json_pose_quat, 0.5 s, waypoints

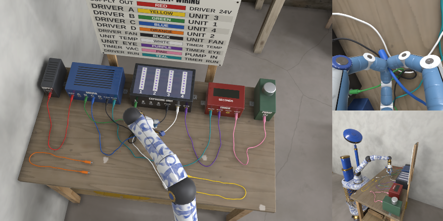R 564 224 91, 16 -19 -97, -64 73 -25, 2, tips 0 -9 130, 9 2 134, -8 2 133. Base. Camera 45 97 1478, 41 4 -91, 12 -99 0
{"arm": {"position": [0.564, 0.224, 0.091], "rotation": [0.043, -0.348, 0.929, -0.121], "gripper": 0.002, "thumb": [0.000, -0.009, 0.130], "index": [0.009, 0.002, 0.134], "middle": [-0.008, 0.002, 0.133]}, "base": [0.000, 0.000, 0.000]}

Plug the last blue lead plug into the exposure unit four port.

{"arm": {"position": [0.622, 0.206, 0.070], "rotation": [0.154, -0.585, 0.772, -0.197], "gripper": 0.000, "thumb": [0.000, -0.006, 0.128], "index": [-0.005, -0.002, 0.124], "middle": [0.004, -0.002, 0.124]}}
